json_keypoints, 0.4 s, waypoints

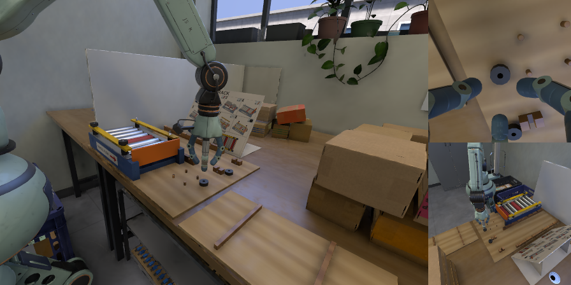R 411 -203 842, -1 1 -100, 73 68 0, 40, tips 0 -28 146, 24 14 146, -24 14 147. Base. Camera 15 -581 1108, 71 62 -34, 67 -74 6
{"arm": {"points": [413.0, -204.1, 961.7, 389.2, -223.1, 841.8, 433.4, -182.0, 841.7], "thumb": [0.0, -28.5, 146.5], "index": [24.1, 13.7, 146.3], "middle": [-24.4, 14.3, 146.6]}, "base": [0.0, 0.0, 0.000]}

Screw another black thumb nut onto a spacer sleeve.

{"arm": {"points": [412.9, -203.0, 942.1, 395.9, -228.9, 822.3, 426.9, -176.7, 822.0], "thumb": [0.0, -28.1, 146.6], "index": [24.4, 13.9, 146.4], "middle": [-25.0, 14.6, 146.5]}}
